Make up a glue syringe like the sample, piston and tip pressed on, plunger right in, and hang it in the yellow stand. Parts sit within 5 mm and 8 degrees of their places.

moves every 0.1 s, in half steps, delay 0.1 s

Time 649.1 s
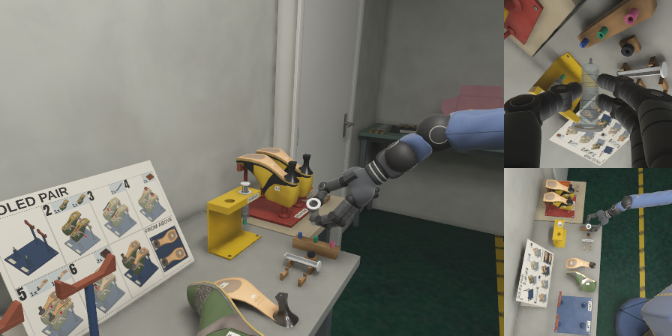C517 R550598481428566521506535407018t500481676i515521677m485522677e708523415

R515506526448536523500
R510510516460528519500
R504506508473518512500
R500504500486510506500
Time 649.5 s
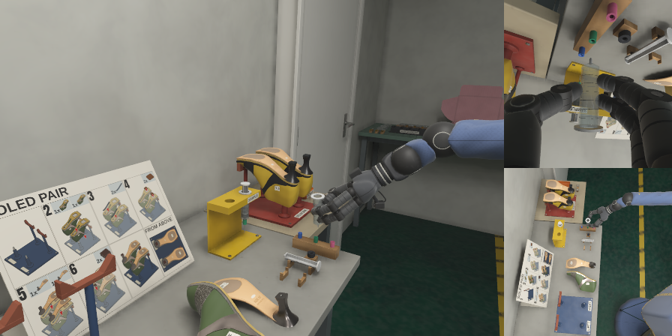C517 R553600487422561517480501402018t500481676i515521677m485522677e711531413

R497498497495504503500
hold
hold
hold
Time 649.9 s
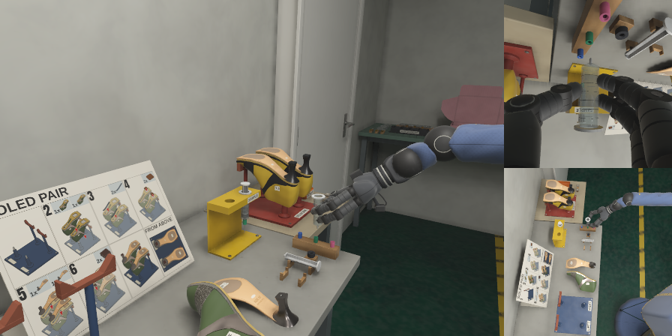C517 R553601487421560516477496403018t500481676i515521677m485522677e711532413

R498504499502500501500
R498510499503500503500
R500518500503500505500
R501522498503500505500
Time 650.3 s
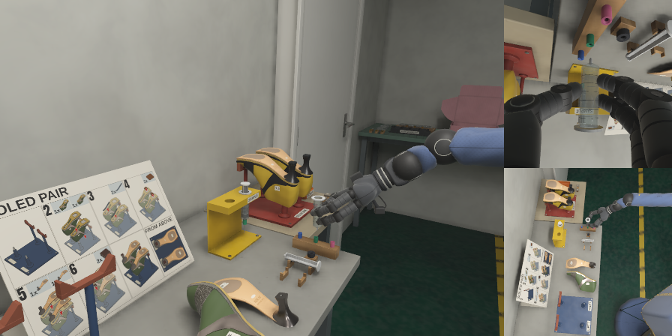C517 R553603487420558517477497403018t500481676i515521677m485522677e711535412

R501524498503500505500
R498522499
R498518499t500518493i500484494m500483494
R498514499
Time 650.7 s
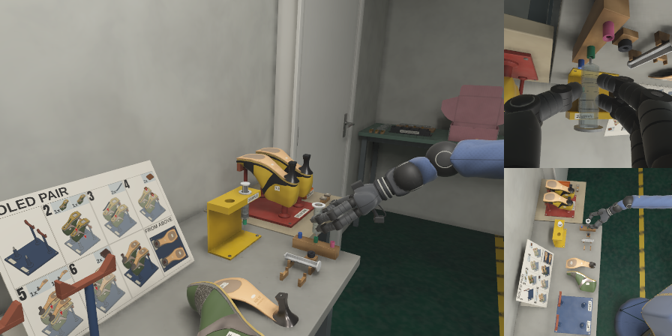C517 R553608487419556517477497403018t500481676i515521677m485522677e712539411

R499516497
R499518497
R499516497
R499516497
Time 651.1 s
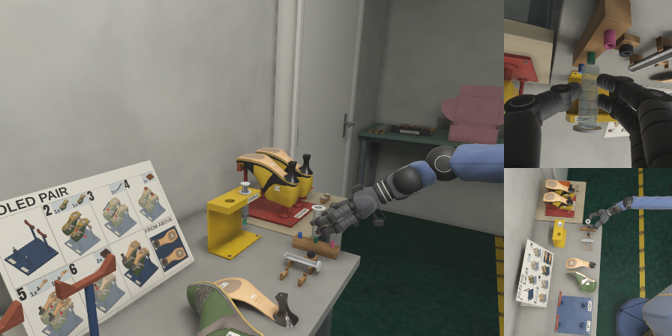C517 R553610487419556518477497403018t500481676i515521677m485521677e711540411

hold
hold
R499504497
R499498497
R499498497
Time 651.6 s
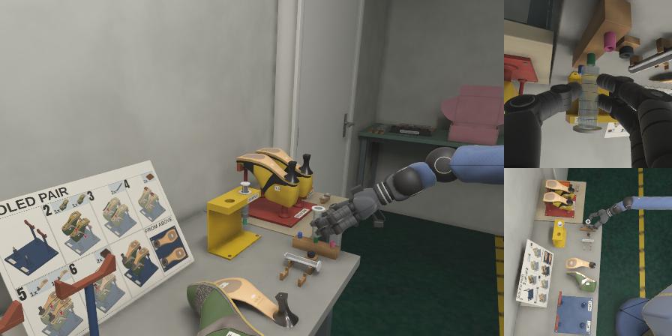C517 R553610487419556518477497403018t500481676i515521677m485521677e711540411

hold
R497498495
hold
Rt500515494i500488496m500488496
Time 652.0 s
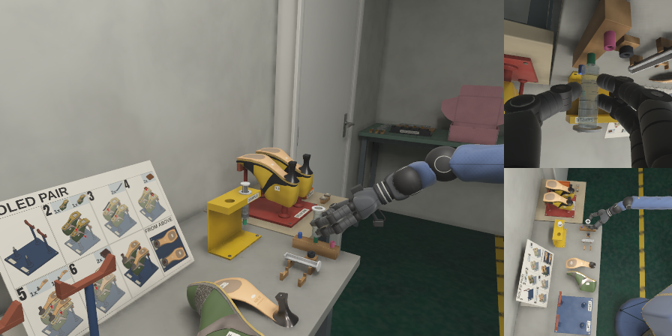C517 R553610487419556518477497403018t500480676i515521677m485521677e711540411

Rt500505498i500496499m500496499
R499498497t500499500i500501500m500501500
Rt500498500i500502500m500502500
Rt500497500i500503500m500503500
Rt500496500i500504500m500504500
Rt500493500i500506500m500505500
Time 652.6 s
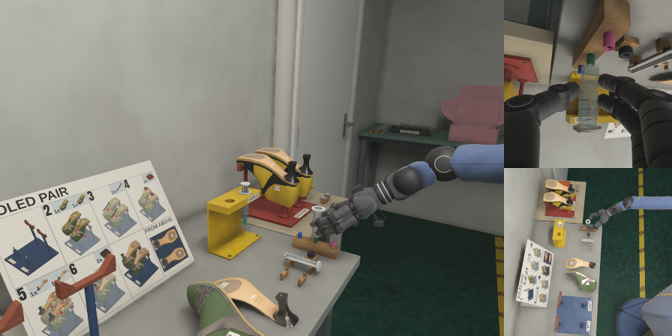C517 R553610487419556518477497403024t500477676i515523677m485524678e711540411

Ri500503500m500503500
Ri500502500
hold
hold
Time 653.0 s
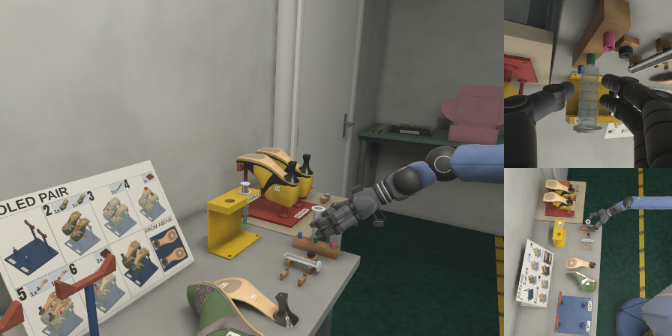C517 R553610487419556518477497403034t500471676i515527678m485528678e711540411

R497494497499500496500e491486508
R496490499498500487500
R494484498497500476500
R492480498495500469500
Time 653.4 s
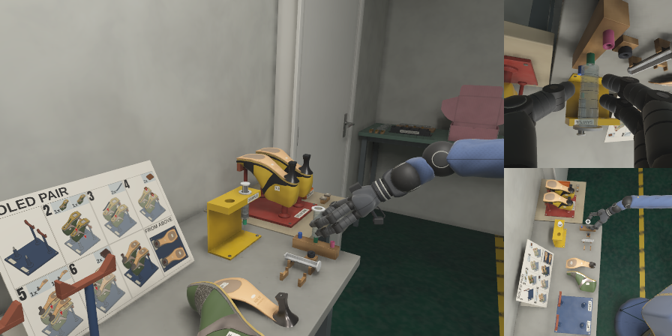C517 R553609487424563517477498403035t500471676i515528678m485528678e708534414

R494476498495500465500
R494476498493500462500
R494476500491500462500
R494478500491500462500
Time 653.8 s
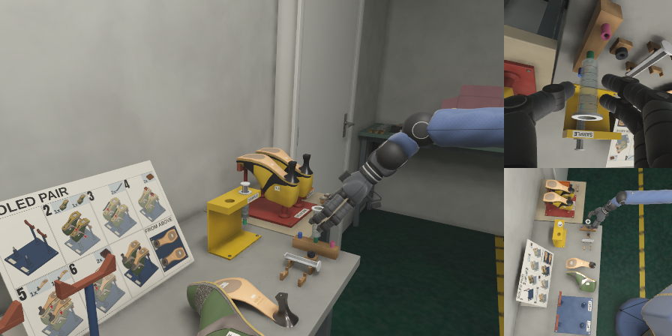C517 R552605487444582512477499403035t500471676i515528678m485528678e695519421

R494476500494500460500
R494476498493500462500
R494482498495500469500
R496488499497500478500
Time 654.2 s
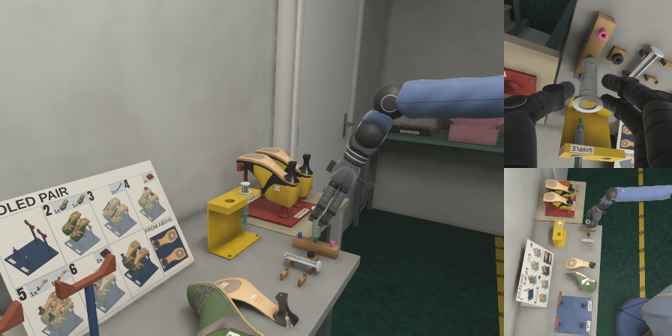C517 R552602487462592509477500403035t500471676i515528678m485528678e677506425

hold
R499494497
hold
hold
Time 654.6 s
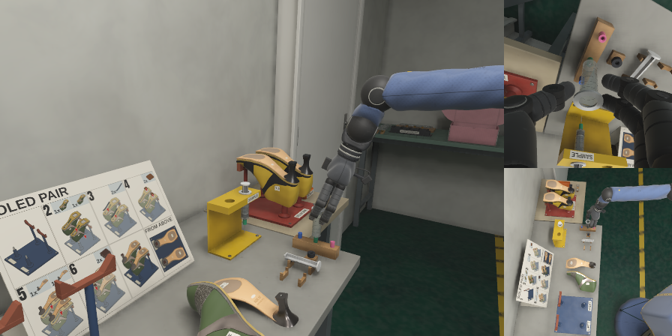C517 R552601487466594508477500403035t500471676i515528678m485528678e673504426

Rt500504500i500497500m500497500
R498496499i500496500m500496500
Rt500505500
Rt500504500i500496500m500496500
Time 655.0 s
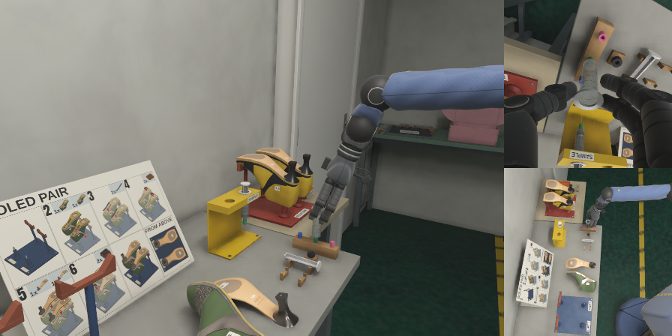C517 R552601488467594508477500403028t500475676i515524678m485524678e673503426

Rt500504500i500496500m500496500
Rt500504500
R498496499t500504500i500496500m500496500
Rt500504500i500496500m500496500
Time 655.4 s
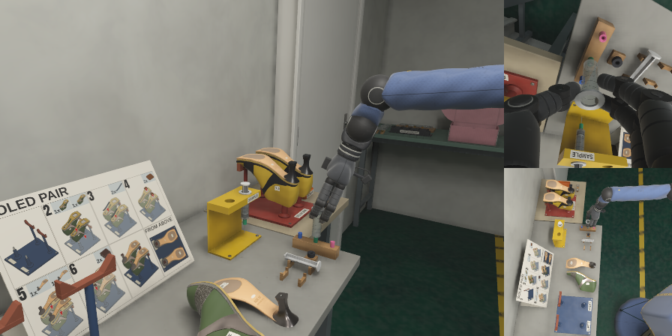C517 R552601488467594508477500403019t500479676i515521678m485521678e673503426

Rt500499500m500501500
Rt500503499i500499500m500499500
R499492497t500507497i500497498m500496498e494490500
R499482497t500511496i500494498m500493498e494488500
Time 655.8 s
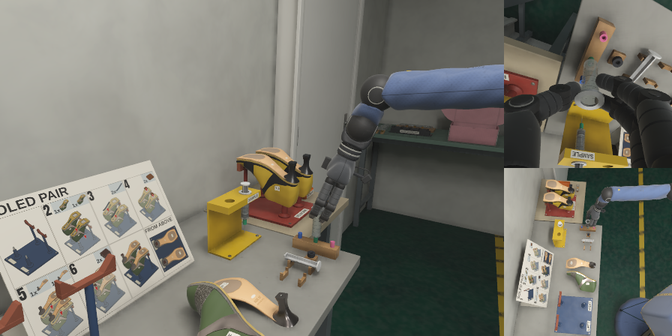C517 R552601488467594508477500403017t500481676i515520678m485520678e673502426

R497466497t500508497i500495498m500494498
R495452496
R484442497501500498500i500494498m500494498
R470434497499502497500
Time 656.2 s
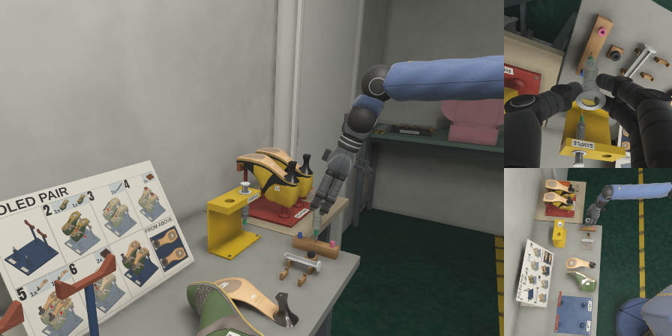C517 R551592488467594508477500403016t500481676i515520677m485520678e672498426

R449428494t500507497m500493498
R435426494499504497500t500508497i500493498
R425426493499504496500
R422426494499504496500
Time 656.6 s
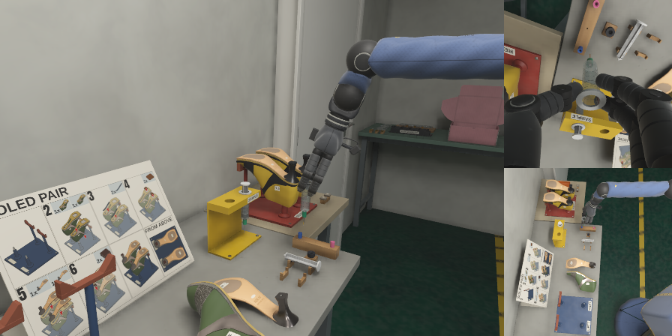C517 R539578487469595508475500403016t500482676i515519677m485520678e659489426

R420426493499504496500m500493498e404452492
R421426491499506496500t500508497e401448487
R416432492499506496500m500492498e394436478
R415444491499504496500t500509497i500492497e388446475
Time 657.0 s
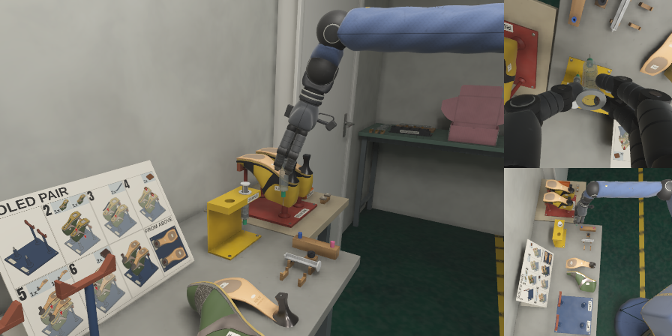C517 R523563487472596508471499404016t500482676i515519678m485520678e640477423

R406460493501504496500e382470475
R402478492501506496500m500492497
R402494492
R408502491501504498500
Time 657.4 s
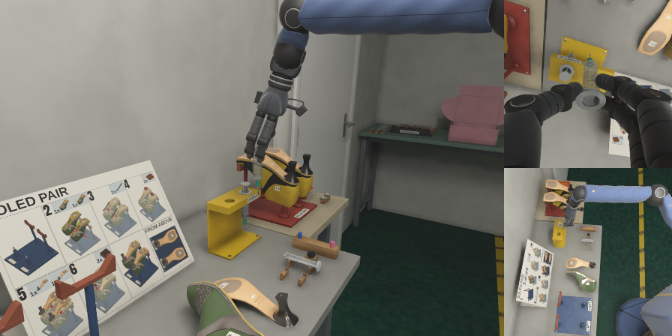C517 R503558486474596508468499405015t500481676i515519677m485519678e616473418

R427506493
R444506492
R468504496
R482504496
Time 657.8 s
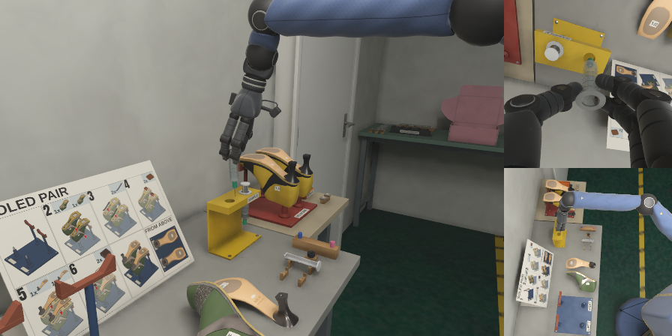C517 R490560485475597508467500406015t500481676i515519677m485519678e601475413

R494500498
hold
hold
hold
